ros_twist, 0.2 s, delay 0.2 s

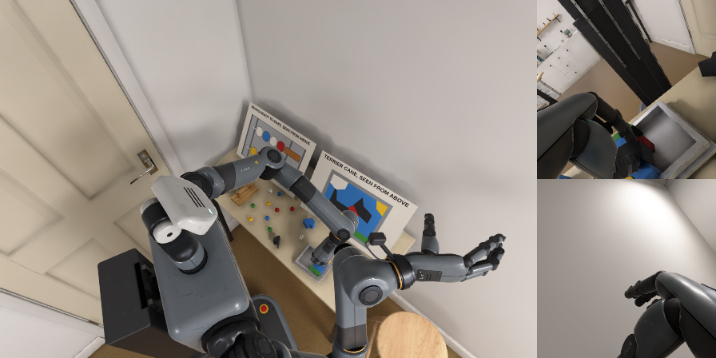R 560 -206 674, 89 44 -13, 46 -86 23, 96, tips 17 -13 122, 29 106 123, 6 107 125, -18 107 121. L 427 51 65, -2 0 -100, 95 31 -2, 4, tips 17 -32 123, 25 -60 124, 6 -45 64, -14 -43 57. Base. Camera 157 -317 1249, 17 56 -81, 91 -40 -9

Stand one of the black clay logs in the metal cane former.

right_twist: {linear: {x: 0.000, y: 0.000, z: 0.000}, angular: {x: 0.00, y: 0.00, z: 0.00}}
right_gripper: {position: 0.096}
right_thumb: {thumb_x: 0.000, thumb_y: 0.000, thumb_z: 0.000}
right_index: {index_x: 0.000, index_y: 0.000, index_z: 0.000}
right_middle: {middle_x: 0.000, middle_y: 0.000, middle_z: 0.000}
right_ring: {ring_x: 0.000, ring_y: 0.000, ring_z: 0.000}
left_twist: {linear: {x: 0.000, y: 0.000, z: 0.000}, angular: {x: 0.00, y: 0.00, z: 0.00}}
left_gripper: {position: 0.006}
left_thumb: {thumb_x: -0.003, thumb_y: 0.013, thumb_z: 0.002}
left_index: {index_x: 0.000, index_y: -0.013, index_z: 0.003}
left_middle: {middle_x: 0.000, middle_y: 0.000, middle_z: 0.000}
left_ring: {ring_x: 0.000, ring_y: 0.000, ring_z: 0.000}
cmd_vel: {linear: {x: 0.000, y: 0.000}, angular: {z: 0.00}}
